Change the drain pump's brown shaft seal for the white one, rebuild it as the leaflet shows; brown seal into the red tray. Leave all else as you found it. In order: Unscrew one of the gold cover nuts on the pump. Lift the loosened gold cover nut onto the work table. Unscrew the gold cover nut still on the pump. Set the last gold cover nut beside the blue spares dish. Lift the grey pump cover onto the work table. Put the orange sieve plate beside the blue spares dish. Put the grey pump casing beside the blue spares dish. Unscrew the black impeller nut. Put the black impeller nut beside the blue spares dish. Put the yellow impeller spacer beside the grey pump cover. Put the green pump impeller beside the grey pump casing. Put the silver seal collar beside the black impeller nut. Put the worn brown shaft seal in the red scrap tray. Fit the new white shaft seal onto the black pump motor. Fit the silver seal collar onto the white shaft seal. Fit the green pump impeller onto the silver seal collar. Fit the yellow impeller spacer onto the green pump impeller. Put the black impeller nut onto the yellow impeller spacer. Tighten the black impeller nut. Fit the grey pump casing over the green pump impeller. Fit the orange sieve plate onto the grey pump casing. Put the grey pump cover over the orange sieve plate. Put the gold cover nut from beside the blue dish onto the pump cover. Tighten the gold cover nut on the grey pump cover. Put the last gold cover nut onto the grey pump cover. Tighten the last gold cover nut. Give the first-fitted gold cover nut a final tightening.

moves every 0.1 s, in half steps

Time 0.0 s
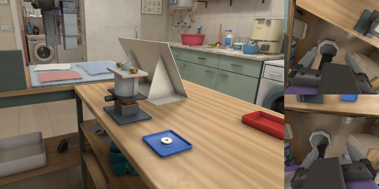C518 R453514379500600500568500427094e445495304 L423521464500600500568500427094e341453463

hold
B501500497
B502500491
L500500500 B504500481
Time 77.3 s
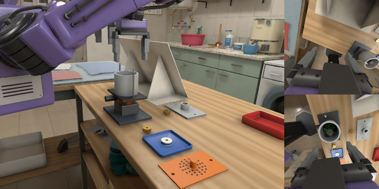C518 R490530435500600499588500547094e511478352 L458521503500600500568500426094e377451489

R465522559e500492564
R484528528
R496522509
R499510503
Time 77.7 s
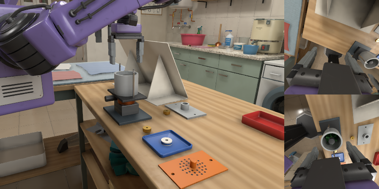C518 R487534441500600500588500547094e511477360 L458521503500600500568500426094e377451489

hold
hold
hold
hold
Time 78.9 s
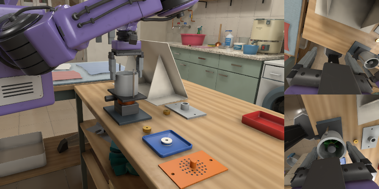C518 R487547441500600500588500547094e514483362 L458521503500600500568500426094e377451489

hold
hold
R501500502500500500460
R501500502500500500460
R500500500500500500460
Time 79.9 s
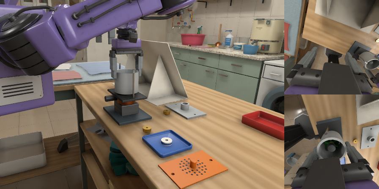C518 R487544441500600500588500547087e513482361 L458521503500600500568500426094e377451489

R498392501e480456493
R502372499e474450492
R508364493e470446487
R534380474500512500500e474460466
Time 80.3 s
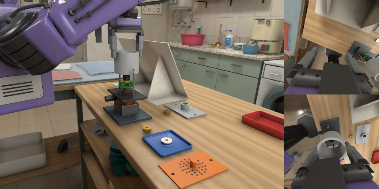C518 R488525441500600500588500547087e509474360 L458521503500600500568500426094e377451489

R562410451500526500500e482478444
R596458427500540500500e496508420
R621498410498550501500e504532406
R633536401498558501500e509554403
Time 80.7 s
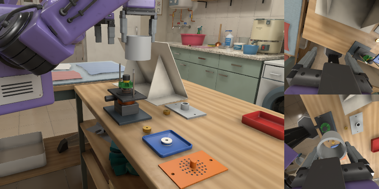C518 R500514431500600501595500531087e508474348 L458521503500600500568500426094e377451489

R632558400497564499500e508566405
R626576403497566499500
R622586407499566498500
R617596410499566498500
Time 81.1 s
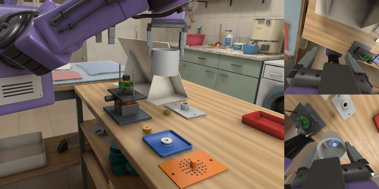C518 R521525416500600500600500495087e509485334 L458521503500600500568500426094e377451489

R614606414499566498500
R607616418497564499500
R601626422498562501500 L500500500
R586634433499556498500
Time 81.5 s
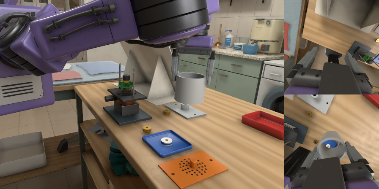C518 R539543402499600500592501460087e508495325 L458521503500600500568500426094e377451489

R571638443499550498500
R546624460499534498500
R526602476
R508574491
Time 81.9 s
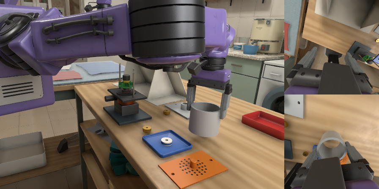C518 R549563395499600500581500441087e508502322 L458521503500600500568500426094e377451489

R502550496
R500526500
R500512500 L498500501
hold
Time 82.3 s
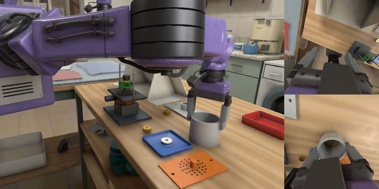C518 R549569395500600500580500440087e508503322 L458521503500600500568500426094e377451489

hold
hold
R498500501500500500510
hold
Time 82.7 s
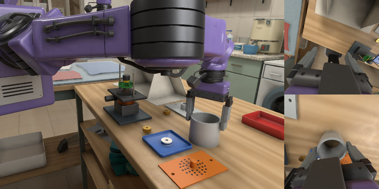C518 R549569395500600500580500440094e508503322 L458521503500600500568500426094e377451489

hold
R500500500
R500486500
R500462500e497502495
R493434504500504500500
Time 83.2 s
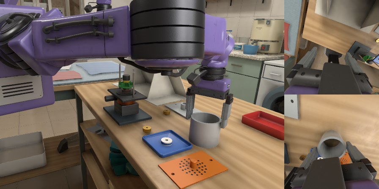C518 R549566395500600500580500440094e508503322 L458521503500600500568500426094e377451489

R482414513500508500500
R458404531500520500500
R429404554500536500500
R404408573500552500500
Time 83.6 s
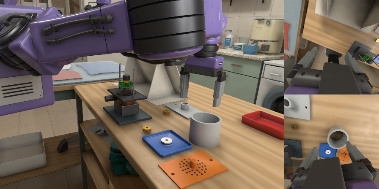C518 R542551400500600500572500430094e508499323 L458521503500600500568500426094e377451489

R388416582500564500500 L500500500
R379424587498570501460e506426552
R376434589499574503460e503420563
R373440593499574503460e496410574
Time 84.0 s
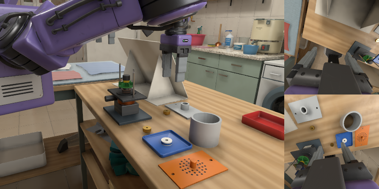C518 R523539414501600500540499408052e509488330 L458521503500600500568500426094e377451489

R371446597501574502484e487404581
R369454598501574502500e478402591
R367462599501572502500e468404597
R372476594501564502500e462414600
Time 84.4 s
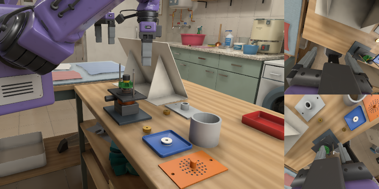C518 R502531430500600499500499400044e506472345 L458521503500600500568500426094e377451489

R386494586501552502500e463432597 L498500501
R410514568501536502500e474456579
R443532542e489482553
R472536520e500498528
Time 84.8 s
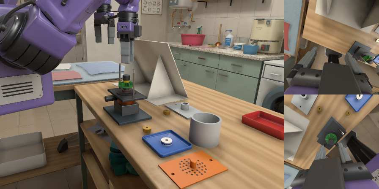C518 R488533440500600499480499402044e501463359 L458521504500600500568500426094e377451489

R490526506503502501500e505506509
R498512501
hold
hold
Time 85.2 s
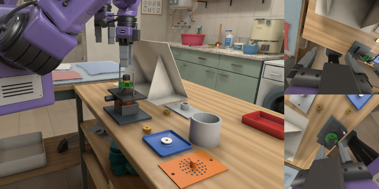C518 R487535441500600500480500402044e501463360 L458521503500600500568500426094e377451489

R498520501
R498540501
R500556500
R500556500
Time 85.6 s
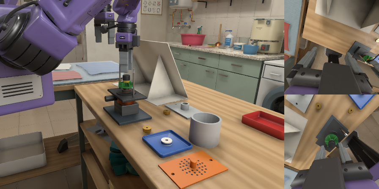C518 R487542441500600500480500402044e502464361 L458521503500600500568500426094e377451489

R500548500e513516511
R500536500e512514509
R500520500e509510504
L502500499
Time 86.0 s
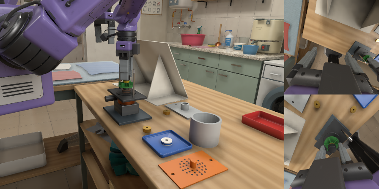C518 R487547441500600500480500402044e504467363 L458521503500600500568500426094e377451489

R499502498
hold
R500500500
hold
R500500500500500500460
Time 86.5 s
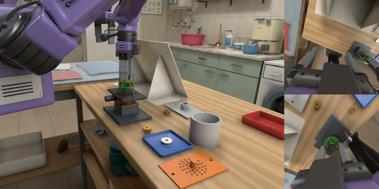C518 R487547441500600500480500402044e504467363 L458521503500600500568500426094e377451489

R500500500500498500460
R500500500500470500462
R500500500500424500500e521530497
R500500500500378500500 L498500501
